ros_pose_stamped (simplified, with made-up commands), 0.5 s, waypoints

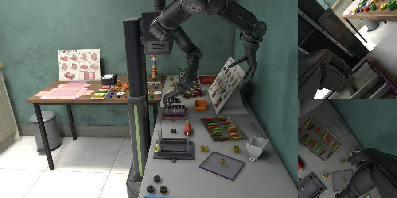R 421 -360 376, -70 -12 -71, 70 13 -71, 81, tips 13 -10 103, 18 89 104, 3 90 105, -11 90 102, -24 88 86. L 78 24 48, -16 -1 -99, 98 -8 -15, 0, tips 13 -34 103, 19 -44 105, 5 -43 105, -9 -36 47, -18 -35 43. Base. Camera 178 -1492 716, -13 92 -37, 99 12 -6
right_pose: {position: {x: 0.4206, y: -0.3600, z: 0.3762}, orientation: {x: -0.593, y: -0.709, z: 0.292, w: 0.246}}
right_gripper: {position: 0.0806}
right_thumb: {thumb_x: 0.0125, thumb_y: -0.0104, thumb_z: 0.1033}
right_index: {index_x: 0.0178, index_y: 0.0890, index_z: 0.1043}
right_middle: {middle_x: 0.0033, middle_y: 0.0896, middle_z: 0.1053}
right_ring: {ring_x: -0.0105, ring_y: 0.0899, ring_z: 0.1022}
right_little: {little_x: -0.0237, little_y: 0.0878, little_z: 0.0858}
left_pose: {position: {x: 0.0783, y: 0.0237, z: 0.0476}, orientation: {x: -0.733, y: -0.676, z: 0.062, w: 0.048}}
left_gripper: {position: 0.0000}
left_thumb: {thumb_x: 0.0127, thumb_y: -0.0344, thumb_z: 0.1033}
left_index: {index_x: 0.0192, index_y: -0.0442, index_z: 0.1048}
left_middle: {middle_x: 0.0055, middle_y: -0.0431, middle_z: 0.1050}
left_ring: {ring_x: -0.0087, ring_y: -0.0357, ring_z: 0.0471}
left_little: {little_x: -0.0183, little_y: -0.0348, little_z: 0.0429}
base: {forward: 0.0000, left: 0.0000, turn_left: 0.000}

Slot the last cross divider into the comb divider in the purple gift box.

left_pose: {position: {x: 0.0780, y: 0.0233, z: 0.0396}, orientation: {x: -0.734, y: -0.674, z: 0.062, w: 0.052}}
left_thumb: {thumb_x: 0.0145, thumb_y: -0.0606, thumb_z: 0.0892}
left_index: {index_x: 0.0159, index_y: -0.0282, index_z: 0.0966}
left_middle: {middle_x: 0.0033, middle_y: -0.0275, middle_z: 0.0944}
left_ring: {ring_x: -0.0088, ring_y: -0.0359, ring_z: 0.0471}
left_little: {little_x: -0.0179, little_y: -0.0348, little_z: 0.0428}
base: {forward: -0.0002, left: 0.0000, turn_left: 0.000}
